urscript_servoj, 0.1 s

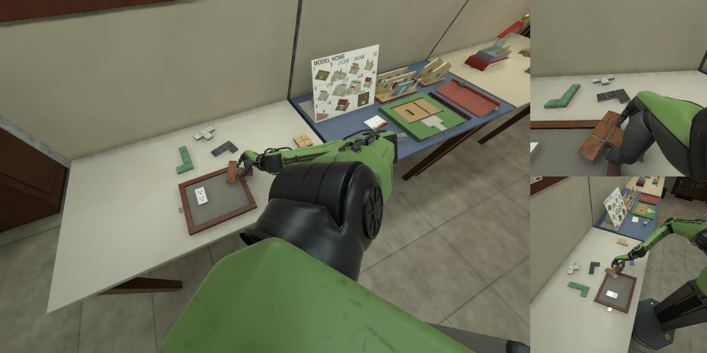R joints -37 60 115 -35 118, 397 -381 55, 43 39 -81, 65 -76 -2, 32, tips 15 14 124, 15 80 126, 6 43 74, -10 41 66. Torso joints 802. Base. Head -59 58. Camera 85 -60 683, 27 -46 -85, -86 -51 0
servoj([-0.6430, 1.0489, 2.0023, -0.6028, 2.0603])
rq_move(169)
set_thumb([0.015, 0.014, 0.124])
set_index([0.015, 0.080, 0.126])
set_middle([0.006, 0.043, 0.074])
set_ring([-0.010, 0.041, 0.066])
set_torso([0.802])
set_base([0.000, 0.000, 0.0000])
set_head([-1.0382, 1.0084])

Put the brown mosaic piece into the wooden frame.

servoj([-0.6097, 1.0054, 2.0217, -0.6849, 2.0308])
rq_move(170)
set_middle([0.007, 0.044, 0.075])
set_base([0.000, 0.000, -0.0001])
